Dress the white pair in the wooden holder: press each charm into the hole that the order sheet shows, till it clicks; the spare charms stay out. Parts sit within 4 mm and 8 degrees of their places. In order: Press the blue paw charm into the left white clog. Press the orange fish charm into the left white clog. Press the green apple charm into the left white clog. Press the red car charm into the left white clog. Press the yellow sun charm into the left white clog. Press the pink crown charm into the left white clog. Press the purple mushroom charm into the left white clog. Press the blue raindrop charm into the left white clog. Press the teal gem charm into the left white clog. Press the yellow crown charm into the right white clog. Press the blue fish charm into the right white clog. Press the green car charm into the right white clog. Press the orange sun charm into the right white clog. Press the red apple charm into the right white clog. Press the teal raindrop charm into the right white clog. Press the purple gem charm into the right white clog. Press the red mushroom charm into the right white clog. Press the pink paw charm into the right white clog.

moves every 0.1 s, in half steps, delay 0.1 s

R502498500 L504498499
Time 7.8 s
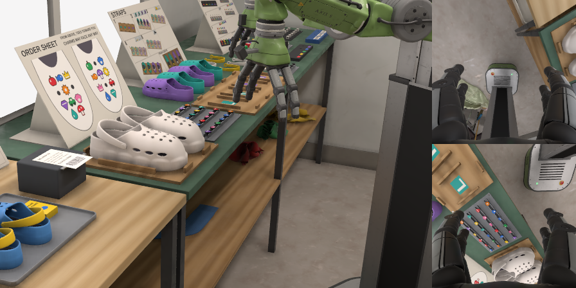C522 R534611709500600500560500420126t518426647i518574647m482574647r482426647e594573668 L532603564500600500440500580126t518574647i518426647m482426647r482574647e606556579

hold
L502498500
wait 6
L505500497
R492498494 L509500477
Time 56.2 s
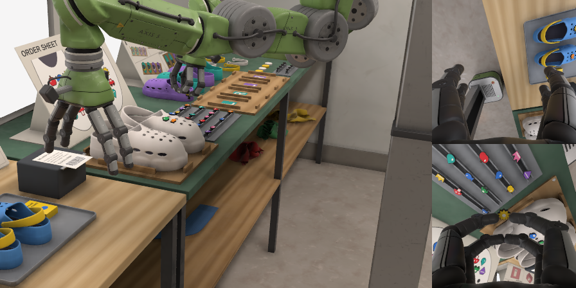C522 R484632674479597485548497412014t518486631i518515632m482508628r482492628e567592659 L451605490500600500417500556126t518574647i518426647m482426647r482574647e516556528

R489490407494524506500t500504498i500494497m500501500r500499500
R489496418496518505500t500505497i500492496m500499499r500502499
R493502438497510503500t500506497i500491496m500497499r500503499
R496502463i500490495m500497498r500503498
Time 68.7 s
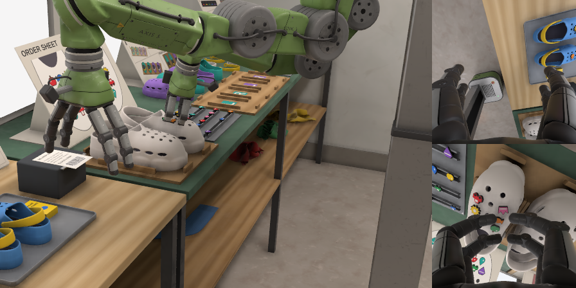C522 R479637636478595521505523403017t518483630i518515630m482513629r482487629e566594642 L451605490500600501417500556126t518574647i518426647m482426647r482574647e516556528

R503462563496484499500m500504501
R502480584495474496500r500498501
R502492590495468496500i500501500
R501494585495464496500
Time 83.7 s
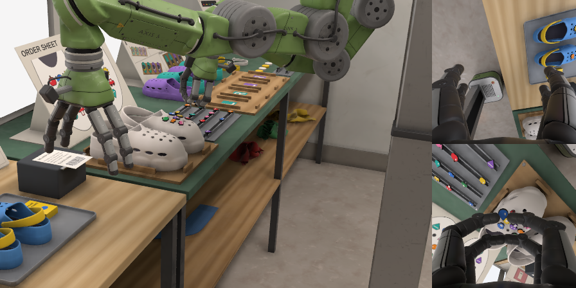C522 R490630649469594517534527410010t519487631i518512631m482507628r482494627e581597648 L451605490500600501417500556126t518574647i518426647m482426647r482574647e516556528

R503504427507468509500
R503508437504478506500t499508495i500489494m500496498
R502512454501488504500r500504498
R500508477i500488493m500495497
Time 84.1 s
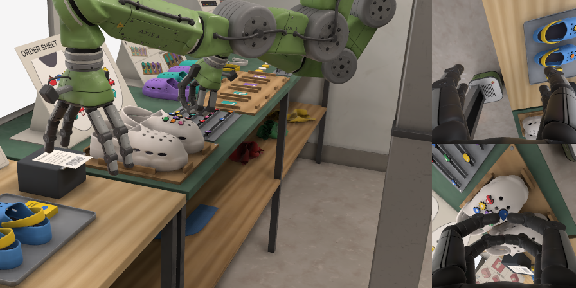C522 R490632635461591515548534419010t518487631i518512631m482507628r482495627e585598646 L451605490500600501417500556126t518574647i518426647m482426647r482574647e516556528

R500502494499498502500
R502498501500500500500
hold
hold
R497514508
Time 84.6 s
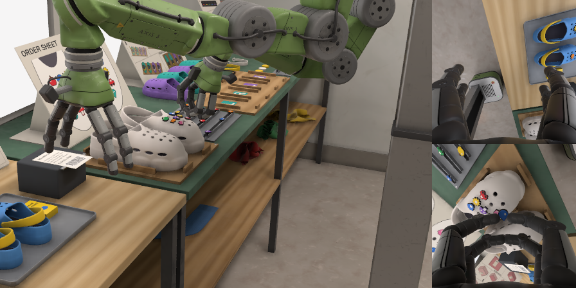C522 R489632632460591514549534420009t518487631i518512631m482507628r482495627e585598646 L451605490500600500417500556126t518574647i518426647m482426647r482574647e516556528

R492528512
R490532511
R493524508500500500500
R498518506
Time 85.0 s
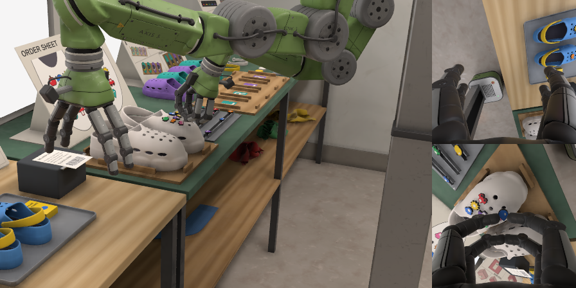C522 R488637634461591514549534420009t518487631i518512631m482507628r482495627e584599646 L451605490500600501417500556126t518574647i518426647m482426647r482574647e516556528

R501512504
R501508503i499489494m500496498
R499506502
hold
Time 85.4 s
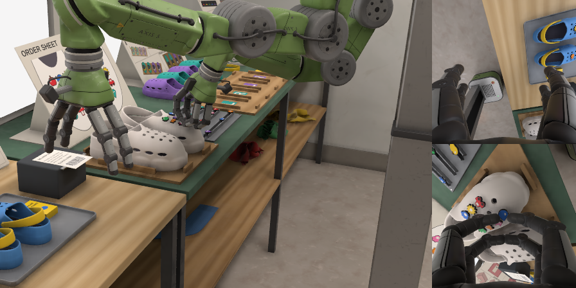C522 R487640635461591514549534420009t518487631i518512631m482507628r482495627e584599646 L451605490500600501417500556126t518574647i518426647m482426647r482574647e516556528

hold
hold
R503508503
R503518503i499489494
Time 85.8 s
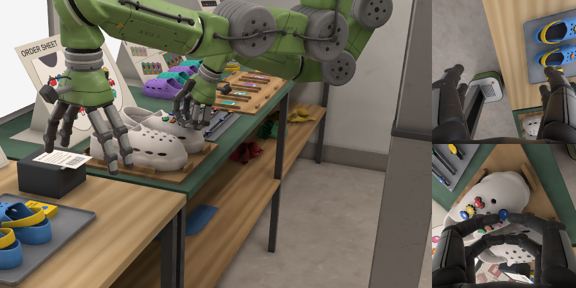C522 R486641635461591514549534420009t518487631i518512631m482507628r482495627e584599646 L451605490500600501417500556126t518574647i518426647m482426647r482574647e516556528

R505520504i499489494
R505524504t501509495i499487493m500494496r500505497
R504522506i499488494r500506497
Ri500487494
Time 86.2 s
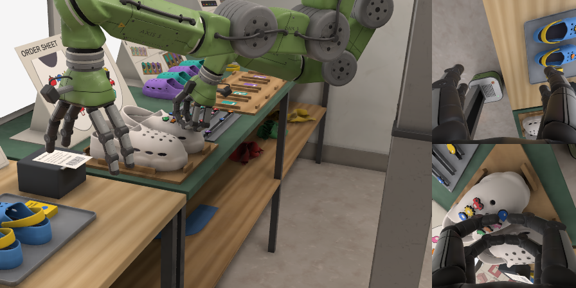C522 R486642635460590515549535420010t518486630i518512630m482507628r482495627e584600646 L451605490500600501417500556126t518574647i518426647m482426647r482574647e516556528

hold
hold
R505504504
R506492502t500508497i500490496m500495498r500504498
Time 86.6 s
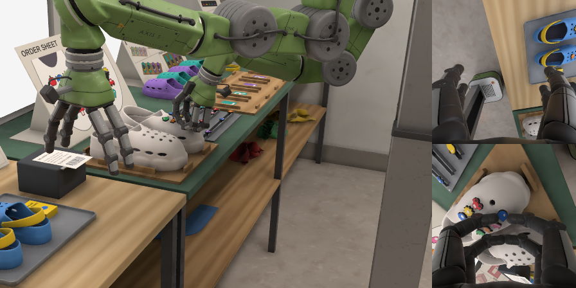C522 R486642635460591515549534420010t519486630i518512629m482507628r482495627e584600646 L451605490500600501417500556126t518574647i518426647m482426647r482574647e516556528

R504490499497500503500t500503498i500496498m500498499r500502499
R503492499496498505500t500499499i500500499m500501500r500499500
Rt500498499i500501499r500499500
R504494499t500497500i500502499m500502500r500498500
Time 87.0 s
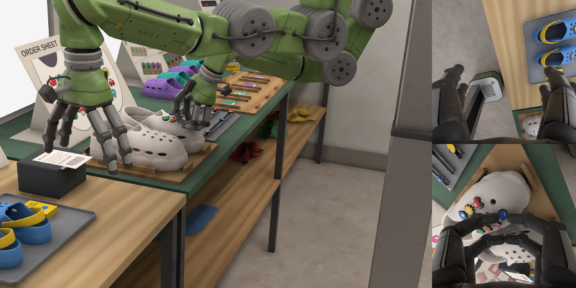C522 R486641635460591513549534420010t519486630i518512630m482508628r482494628e585600647 L451605490500600500417500556126t518574647i518426647m482426647r482574647e516556528

R507488498t500498500m500504500r500496500
R509478499t499500500i500502500m500506501r500493501
R513462511t499500500i500503501m500507502r500492502
R514448531498502499500r500494502
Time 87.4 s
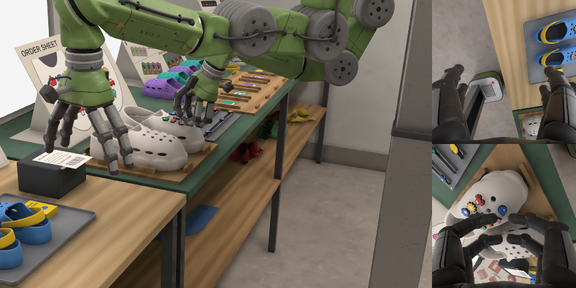C522 R488638634459590513549534420014t518484630i518514629m482512629r482489628e585599647 L451605490500600501417500556126t518574647i518426647m482426647r482574647e516556528

R511458564497504497500i500502501r500496502
R507476594494506494500
R504490608493508489500m500501501
R501496611493510489500
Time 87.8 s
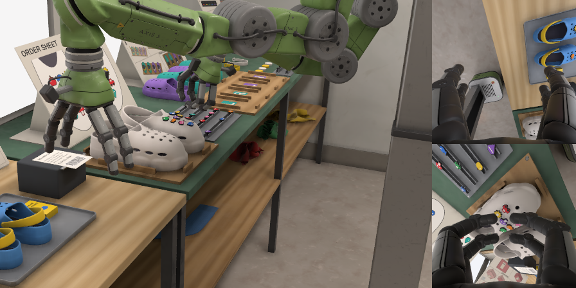C522 R489630649462592511548529417017t518483630i518516630m482516630r482484630e586598648 L451605490500600501417500556126t518574647i518426647m482426647r482574647e516556528

R501504611493512489500
R503510610493512489500
R506518608493510489500
R506524606491510490500
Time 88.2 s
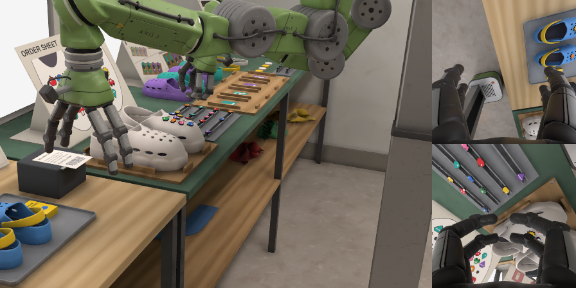C522 R489632672471595508543520412017t518483630i518516630m482516631r482484630e581597652 L451605490500600501417500556126t518574647i518426647m482426647r482574647e516556528

R508528607491510490500
R508528609493512491500
R508528607493512489500
R507528605493510491500
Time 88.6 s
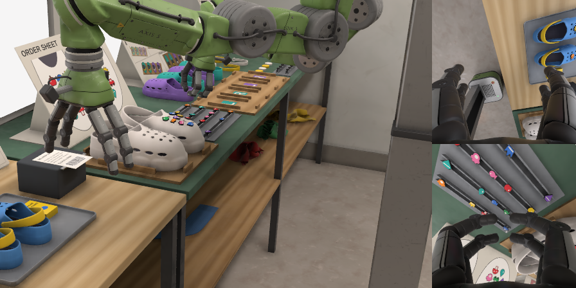C522 R491638694478598502538511408017t518483630i518516630m482516631r482484630e573595659 L451605490500600501417500556126t518574647i518426647m482426647r482574647e516556528

R506528606493510491500
R508528607493510491500
R508532601494508494500
R509540593495508496500
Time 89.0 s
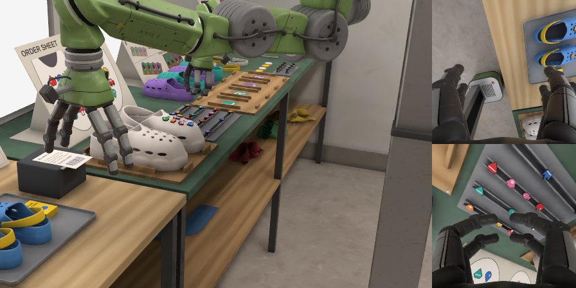C522 R492644716485599497532502405017t518483630i518516630m482516631r482484630e564591671 L451605490500600501417500556126t518574647i518426647m482426647r482574647e516556528

R507544564
R503540533
R503526510502500501500
hold
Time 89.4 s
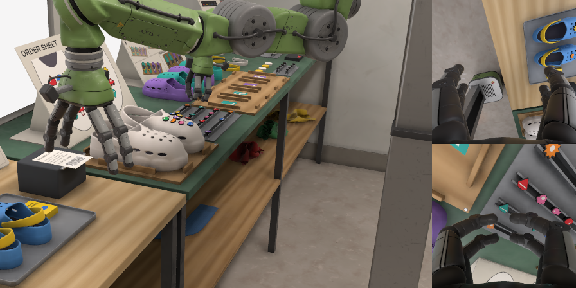C522 R493652728487599495529499404017t518483630i518516630m482516631r482484630e559587680 L451604490500600500417500556126t518574647i518426647m482426647r482574647e516556528

hold
hold
R501514498
R499526497
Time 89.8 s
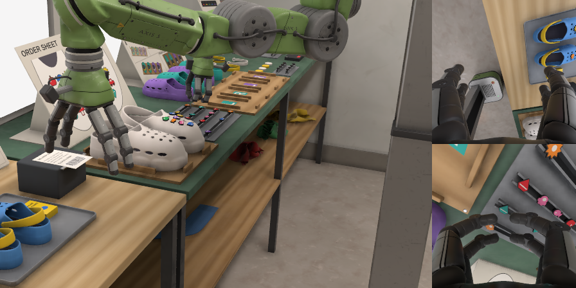C522 R493654728486599496529500404017t518483630i518516630m482516631r482484630e560588680 L451605490500600501417500556126t518574647i518426647m482426647r482574647e516556528

R501526498
R502518501t500503500i500497500m500497500r500502500
R502508501502500501500t500505500i500495500m500495500r500505500
R502502501i500495500m500495500
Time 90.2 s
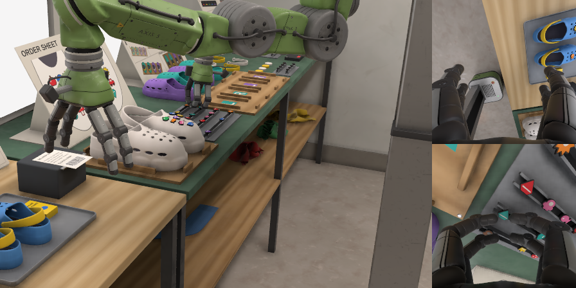C522 R492659728486599496529500404014t518485630i518515631m482515631r482484630e559588680 L451605490500600500417500556126t518574647i518426647m482426647r482574647e516556528

Rt500504500i500496500m500495500r500505500
Rt500501499i500497498m500498498r500502499
Rt500504497i500492495m500494496r500505496
R503500499t500507495i500488492m500491494r500509494
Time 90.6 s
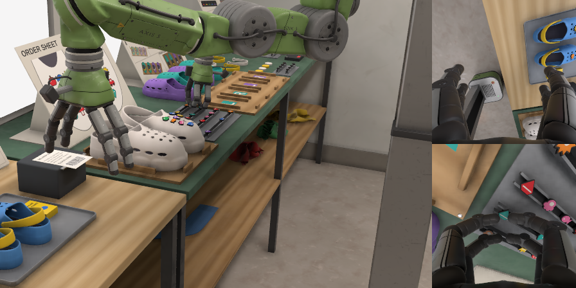C522 R492659728486599496529501404011t518487631i518513631m482510630r482489630e559588680 L451605490500600501417500556126t518574647i518426647m482426647r482574647e516556528

R503490499i500487493m500492495
R503478499t501509495i500486493m500493497r500507497
R502454488500498500500
R503438474502492501500
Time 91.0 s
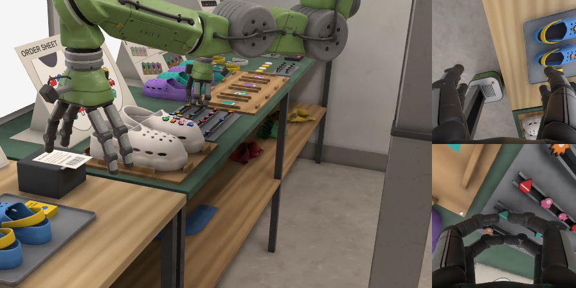C522 R493656727486599496529501404011t518486631i518513631m482506627r482493627e560588680 L451605490500600500417500556126t518574647i518426647m482426647r482574647e516556528

R501440449506482502500i500486492
R503454427508472503500
R504468418509466503500
R505476421509464503500
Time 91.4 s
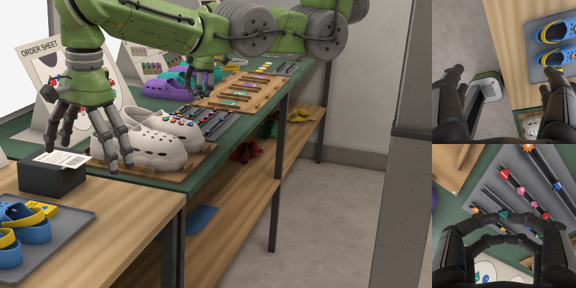C522 R493646718485599499540505409010t519486631i518513631m482506628r482493628e564590673 L451605490500600500417500556126t518574647i518426647m482426647r482574647e516556528

R506480424507464505500i500487493m500495497r500505497
R505482425506464506500
R505482427508464507500
R505480427508464507500t499508495
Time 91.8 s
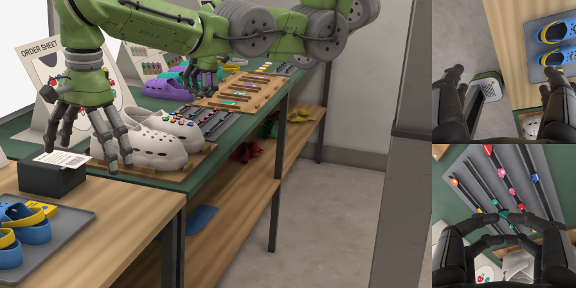C522 R493640699481598501564514425010t519487631i518513631m482506628r482493628e571594663 L451605490500600501417500556126t518574647i518426647m482426647r482574647e516556528

R505480425506464508500i501488493
R507480426506464508500
R507482428506464508500
R506482430505466510500
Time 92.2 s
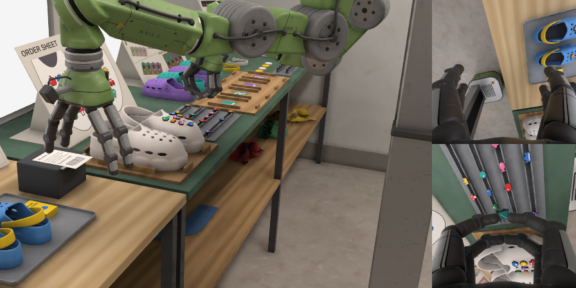C522 R494636684475597501581522445010t518487631i518513631m482506628r482493628e578595656 L451605490500600501417500556126t518574647i518426647m482426647r482574647e516556528

R507482428503466510500
R509482429502464511500
R509484429502464511500
R509486427500464511500
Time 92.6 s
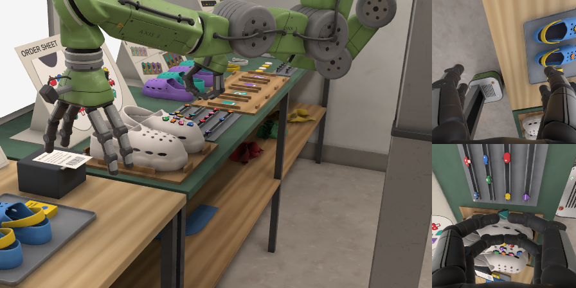C522 R495633670468595498589529465010t518487631i518513631m482506628r482493628e586596652 L451605490500600501417500556126t518574647i518426647m482426647r482574647e516556528

R509490427500464511500
R509496427500464511500
R509502422500466511500
R508506420499470510500
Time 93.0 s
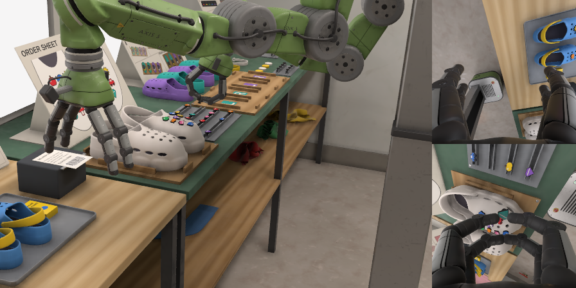C522 R496631654463592491593536490010t518487631i518513631m482506628r482493628e592597650 L451605490500600501417500556126t518574647i518426647m482426647r482574647e516556528

R505510432497480508500
R503516450499490504500
R501510475
hold
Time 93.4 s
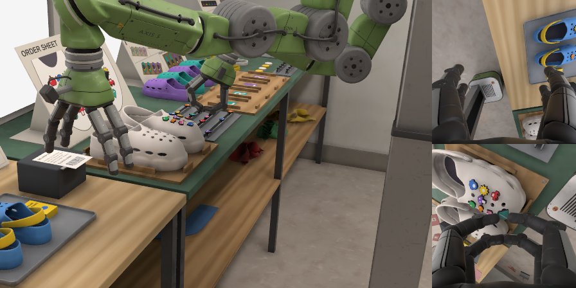C522 R497633639460590485591541504010t518487631i518513631m482506628r482493628e596598649 L451605490500600501417500556126t518574647i518426647m482426647r482574647e516556528

hold
hold
hold
R497512503497500501500
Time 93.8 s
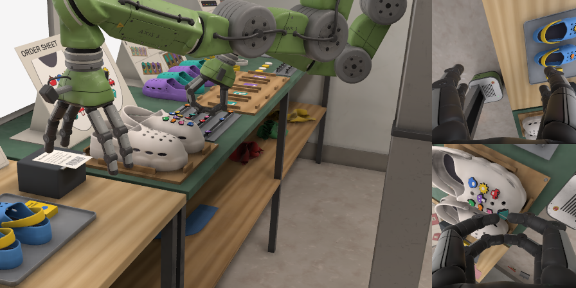C522 R497633639460590484591541504010t518487631i518513631m482506628r482493628e596598649 L451605490500600501417500556126t518574647i518426647m482426647r482574647e516556528

R490524503
R489528502
R490522503
R495518502
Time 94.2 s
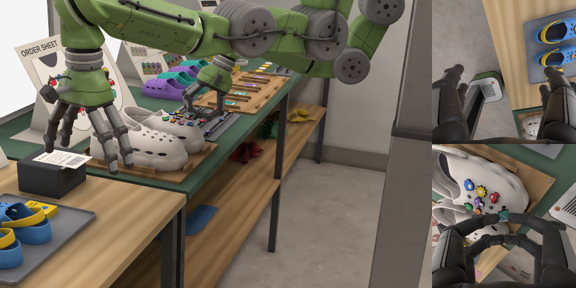C522 R494638639460590483591541504010t518487631i518513631m482506628r482493628e595599649 L451605490500600501417500556126t518574647i518426647m482426647r482574647e516556528

R497512501
R500508500
R500506500
hold
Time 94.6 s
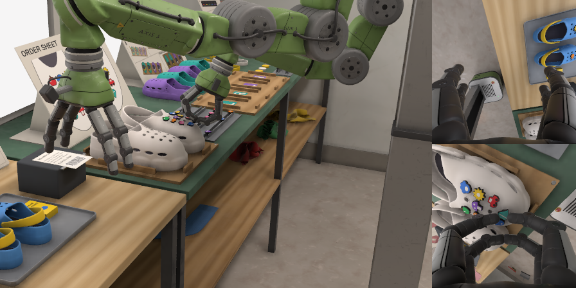C522 R493641639460590483591541504010t518487631i518513631m482506628r482493628e595599649 L451605490500600501417500556126t518574647i518426647m482426647r482574647e516556528

hold
hold
R502508501
R502518501
R502520501
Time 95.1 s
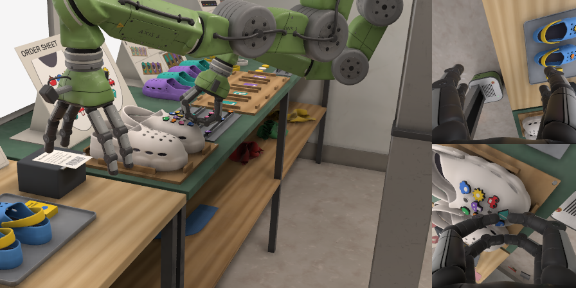C522 R493642639460590483591542504010t518487631i518513631m482506628r482493628e594599649 L451605490500600501417500556126t518574647i518426647m482426647r482574647e516556528

R504524501t500509495i501487494m500494497r500506497
R503524503t500510495i501488495
Ri500487494
R504520501m500494496
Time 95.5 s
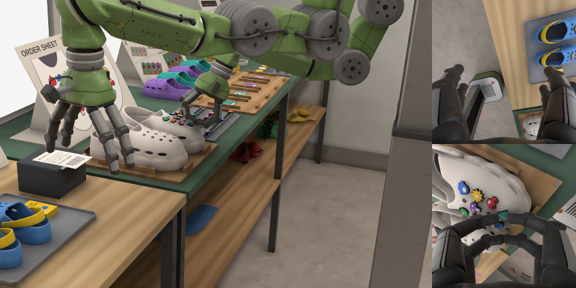C522 R493642639458589484590543504011t518485630i518512630m482506628r482493628e595599649 L451604490500600501417500556126t518574647i518426647m482426647r482574647e516556528

hold
R504518501
R504506499
R503494499t500508497i500490495m500495497r500505497
R503492499494498498500t500503499i500496498m500498499r500502499
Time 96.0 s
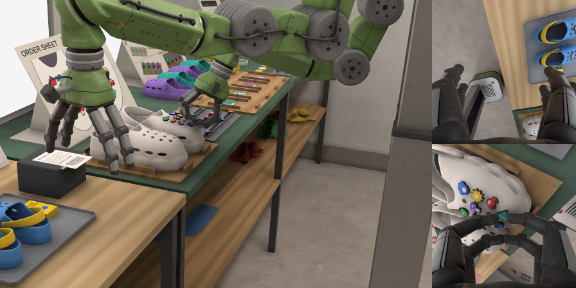C522 R493642639459590484590542504011t518485630i518512630m482506628r482493628e595599649 L451605490500600501417500556126t518574647i518426647m482426647r482574647e516556528

R503492499494496500500t500499499i500500499m500501500r500499500
Rt500498499i500501499
R506494502498500499500t500497499i500502499m500502500r500498500
R508488503t500499500m500503500r500497500
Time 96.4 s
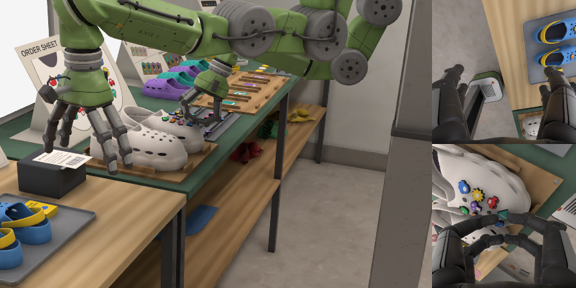C522 R493641638460590481591542504012t518485629i518512630m482507628r482492628e594599649 L451605490500600500417500556126t518574647i518426647m482426647r482574647e516556528

R509480503i500502500m500507501r500494501
R512464515500504500500t501499501i500504501m500509502r500492502
R513450530501508498500
R501458545499520496500
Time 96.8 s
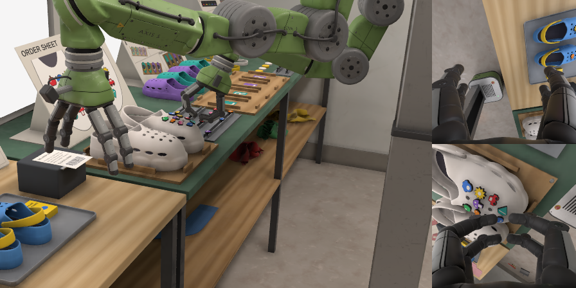C522 R494638639460590481591541504015t518484629i518514630m482511629r482488629e595599649 L451605490500600501417500556126t518574647i518426647m482426647r482574647e516556528

R488476551500530494500m500502501r500498501
R482488549499534491500
R480494544499534491500
R481496542501536492500
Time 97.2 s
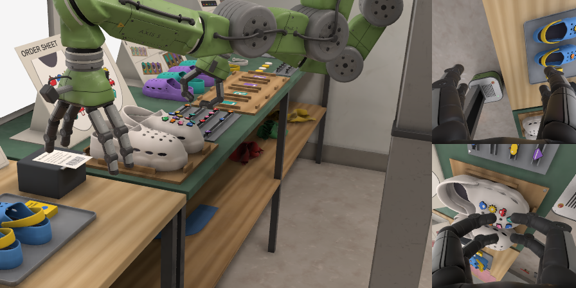C522 R493631649461591488592537486019t519482630i518517630m482517630r482483630e590597650 L451605490500600501417500556126t518574647i518426647m482426647r482574647e516556528

R483496543501536492500
R485498541498536493500
R484500543498536493500
R484502543498534493500
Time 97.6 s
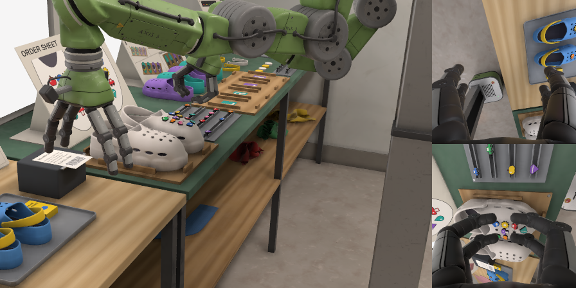C522 R489631657464593496588532465019t519482630i518517630m482517631r482483630e583597651 L451605490500600501417500556126t518574647i518426647m482426647r482574647e516556528

R484502543496534492500
R487506542496536494500
R486506544496536494500
R486508544496534494500
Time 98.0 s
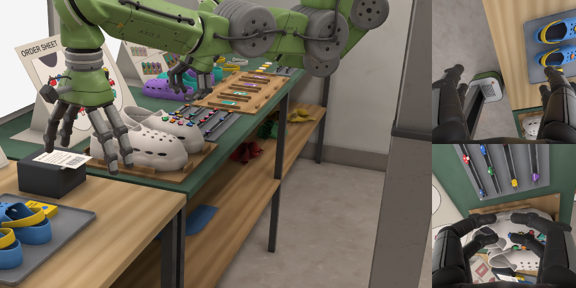C522 R485631666469595502578527443019t519482630i518517630m482517631r482483630e576595653 L451605490500600501417500556126t518574647i518426647m482426647r482574647e516556528

R486508544496534494500
R489512543496536494500
R491512543495536496500
R491514543495534496500
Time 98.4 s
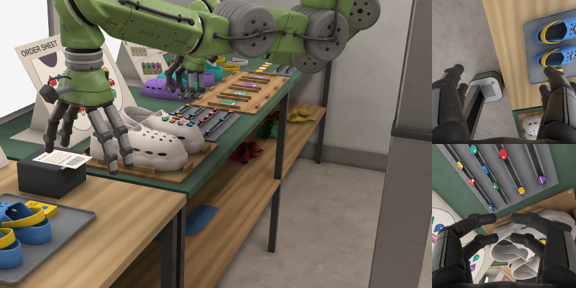C522 R482634676475597507559520422019t519482630i518517630m482517631r482483630e570594655 L451605490500600501417500556126t518574647i518426647m482426647r482574647e516556528

R491514543495534496500
R491512543494536498500
R493514544492536497500
R493514544492534497500
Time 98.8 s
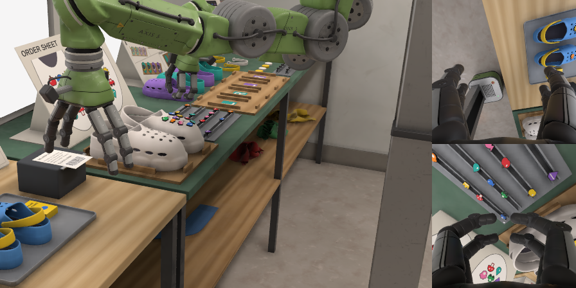C522 R480637684480598508540516410019t519482630i518517630m482517631r482483630e564593659 L451605490500600501417500556126t518574647i518426647m482426647r482574647e516556528

R493512544494534498500
R493512544494534498500
R493512544494536500500
R493514544492536499500
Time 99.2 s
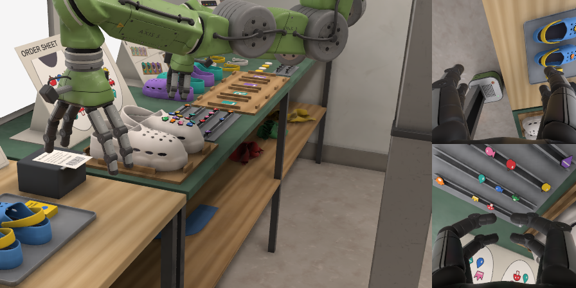C522 R477640695484598508513510401019t519482630i518517630m482517631r482483630e559591663 L451605490500600501417500556126t518574647i518426647m482426647r482574647e516556528

R493514544494534500500
R495514545493534502500
R496516547493536502500
R492524552493534502500
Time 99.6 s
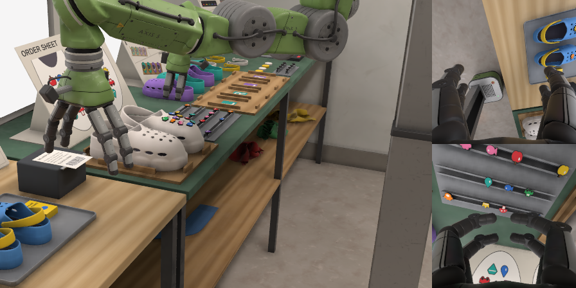C522 R475643702487599506491505401019t519482630i518517630m482517631r482483630e554588668 L451605490500600501417500556126t518574647i518426647m482426647r482574647e516556528

R490534556495530502500
R495540543497520503500
R499538525499508502500
R501524509
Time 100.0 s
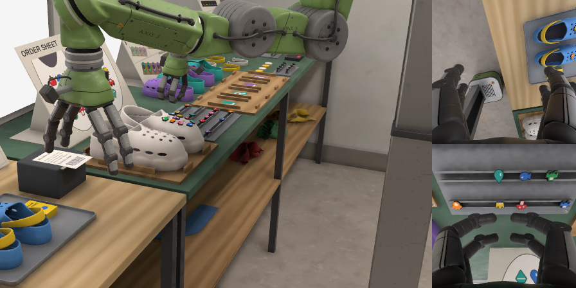C522 R473649713487599504468500405019t519482630i518517630m482517631r482483630e549585674 L451605490500600501417500556126t518574647i518426647m482426647r482574647e516556528

hold
R503500499
hold
R504502501
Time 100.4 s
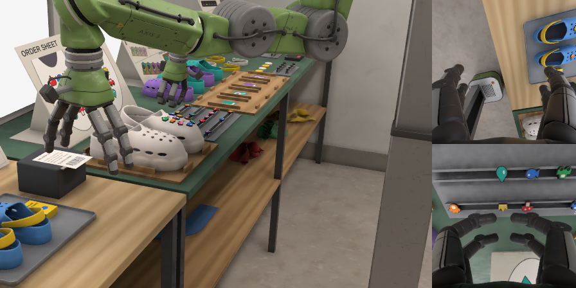C522 R473654715487599504466500406019t519482630i518517630m482517631r482483630e549585675 L451605490500600501417500556126t518574647i518426647m482426647r482574647e516556528

R504512501
R504524501
R502524501
R502516501t500504500i500497500m500497500r500503500
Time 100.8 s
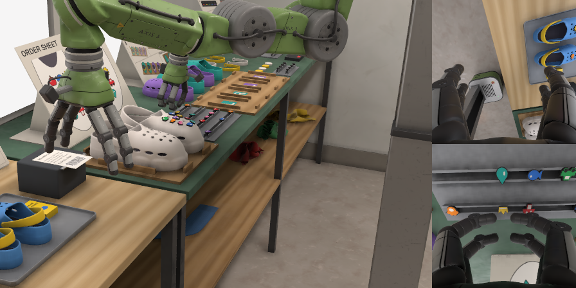C522 R473656715487599504466500406019t519482630i518517630m482517631r482483630e549585675 L451605490500600501417500556126t518574647i518426647m482426647r482574647e516556528

R502508501t500506500i500495500m500495500r500505500
Rm500495500
Rt500504500i500496500m500496500r500504500
Rt500501498i500496497m500497498r500503498
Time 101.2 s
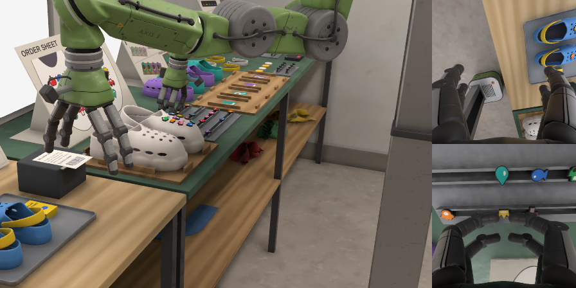C522 R473659715487599504466500406013t519486630i518515631m482514631r482486630e548585675 L451605490500600500417500556126t518574647i518426647m482426647r482574647e516556528

Rt500502498i500494497m500497498r500503498
Rt500504497i500492496m500495497r500505497
R504490501
R503478499t500506497i500491496m500496498r500504498
